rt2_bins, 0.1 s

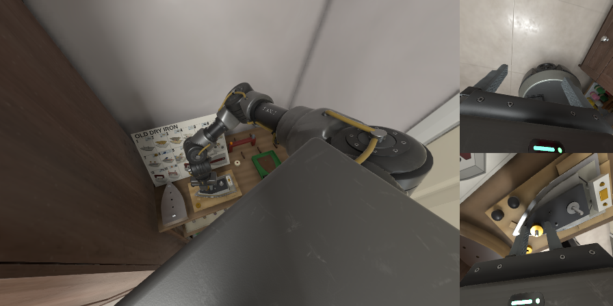R 422 -163 859, 0 0 -100, -61 -79 0, 34. L -57 452 569, 0 0 -100, 93 -36 0, 110. Base. Head -40 55. Camera 105 -46 1609, 44 -37 -82, -64 -77 0

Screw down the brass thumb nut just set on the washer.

0 128 128 128 128 128 172 177 128 128 128 128 128 128 0 128 128 128 128 128
